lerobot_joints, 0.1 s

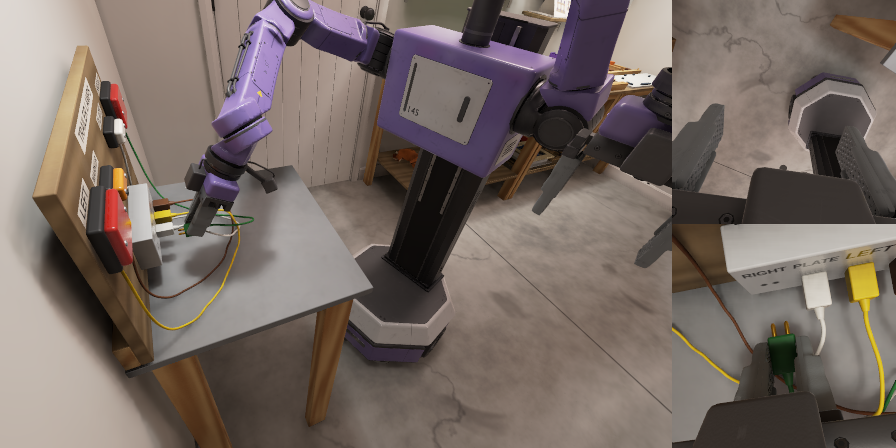R joints 111 14 52 71 73 69 -122, 689 -132 864, 46 -17 -87, -33 -94 0, 21. L joints 165 -14 -32 96 48 -94 -5, 455 369 1084, 0 0 -100, 0 -100 0, 94. Torso joints 648. Base. Camera 853 338 1289, -58 -48 -66, -70 71 10
{"right_j1.pos": 111.4, "right_j2.pos": 14.4, "right_j3.pos": 51.7, "right_j4.pos": 70.8, "right_j5.pos": 72.6, "right_j6.pos": 68.6, "right_j7.pos": -122.2, "right_grip.pos": 22, "left_j1.pos": 164.6, "left_j2.pos": -13.6, "left_j3.pos": -32.2, "left_j4.pos": 95.7, "left_j5.pos": 48.1, "left_j6.pos": -94.0, "left_j7.pos": -5.1, "left_grip.pos": 100, "t1.pos": 648.1, "forward.pos": 0.0, "left.pos": 0.0, "turn_left.pos": 0.0}

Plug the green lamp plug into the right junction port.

{"right_j1.pos": 106.1, "right_j2.pos": 11.4, "right_j3.pos": 52.2, "right_j4.pos": 60.6, "right_j5.pos": 73.8, "right_j6.pos": 66.4, "right_j7.pos": -126.7, "right_grip.pos": 0, "left_j1.pos": 164.7, "left_j2.pos": -13.6, "left_j3.pos": -32.2, "left_j4.pos": 95.7, "left_j5.pos": 48.1, "left_j6.pos": -94.1, "left_j7.pos": -5.1, "left_grip.pos": 100, "t1.pos": 648.2, "forward.pos": 0.1, "left.pos": 0.0, "turn_left.pos": 0.0}
